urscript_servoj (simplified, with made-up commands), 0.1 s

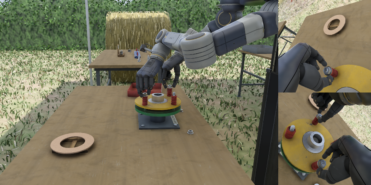R joints 43 54 -96 126 25 -86 57, 385 -56 152, 0 0 -100, 94 33 0, 14, tips 15 26 124, 15 68 126, 7 43 74, -10 40 66, -21 39 59. L joints 11 72 -88 87 38 -110 116, 504 62 151, 0 0 -100, -69 -72 0, 14, tips 15 -26 124, 15 -67 125, 7 -43 74, -10 -40 66, -21 -39 59. Torso joints 641. Base. Camera 551 992 424, -2 -96 -28, -100 3 -1
right: servoj([0.7526, 0.9369, -1.6711, 2.1910, 0.4336, -1.5066, 0.9872])
right: rq_move(217)
right: set_thumb([0.015, 0.026, 0.124])
right: set_index([0.015, 0.068, 0.126])
right: set_middle([0.007, 0.043, 0.074])
right: set_ring([-0.010, 0.040, 0.066])
right: set_little([-0.021, 0.039, 0.059])
left: servoj([0.1971, 1.2484, -1.5335, 1.5269, 0.6696, -1.9113, 2.0181])
left: rq_move(218)
left: set_thumb([0.015, -0.026, 0.124])
left: set_index([0.015, -0.067, 0.125])
left: set_middle([0.007, -0.043, 0.074])
left: set_ring([-0.010, -0.040, 0.066])
left: set_little([-0.021, -0.039, 0.059])
set_torso([0.641])
set_base([0.000, 0.000, 0.0000])

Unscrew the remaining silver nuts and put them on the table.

right: rq_move(232)
right: set_thumb([0.015, 0.031, 0.124])
right: set_index([0.015, 0.062, 0.126])
right: set_middle([0.006, 0.044, 0.074])
right: set_ring([-0.010, 0.040, 0.065])
right: set_little([-0.021, 0.040, 0.059])
left: servoj([0.1978, 1.2485, -1.5331, 1.5294, 0.6691, -1.9118, 2.0168])
left: set_thumb([0.016, -0.027, 0.124])
set_base([0.000, 0.000, 0.0001])
